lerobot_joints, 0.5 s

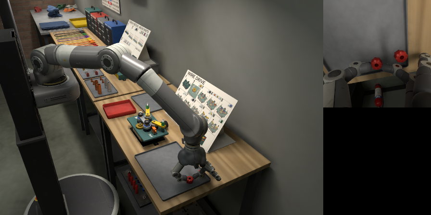R joints 55 73 -1 53 -14 62 -58, 474 -596 28, 2 0 -100, 96 -26 2, 23, tips 0 -26 158, 30 113 167, 0 21 160, -30 116 164. Torso joints 867. Base. Camera -6 -1231 863, 40 75 -52, 89 -47 1
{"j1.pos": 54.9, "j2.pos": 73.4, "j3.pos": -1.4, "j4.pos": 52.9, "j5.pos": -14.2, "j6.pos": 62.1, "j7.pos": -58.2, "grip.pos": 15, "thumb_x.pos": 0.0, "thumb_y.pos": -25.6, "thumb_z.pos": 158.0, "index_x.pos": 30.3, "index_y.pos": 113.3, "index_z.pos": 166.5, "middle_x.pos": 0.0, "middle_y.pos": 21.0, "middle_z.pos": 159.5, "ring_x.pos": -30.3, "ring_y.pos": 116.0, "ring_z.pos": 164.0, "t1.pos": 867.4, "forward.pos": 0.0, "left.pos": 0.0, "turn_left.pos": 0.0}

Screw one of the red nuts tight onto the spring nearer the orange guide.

{"j1.pos": 54.7, "j2.pos": 69.1, "j3.pos": -0.3, "j4.pos": 58.2, "j5.pos": -15.1, "j6.pos": 60.8, "j7.pos": -62.1, "grip.pos": 6, "thumb_x.pos": 0.0, "thumb_y.pos": -16.6, "thumb_z.pos": 153.9, "index_x.pos": 30.3, "index_y.pos": 108.0, "index_z.pos": 170.2, "middle_x.pos": 0.0, "middle_y.pos": 7.1, "middle_z.pos": 153.5, "ring_x.pos": -30.3, "ring_y.pos": 100.4, "ring_z.pos": 174.0, "t1.pos": 867.5, "forward.pos": 0.0, "left.pos": -0.1, "turn_left.pos": 0.0}
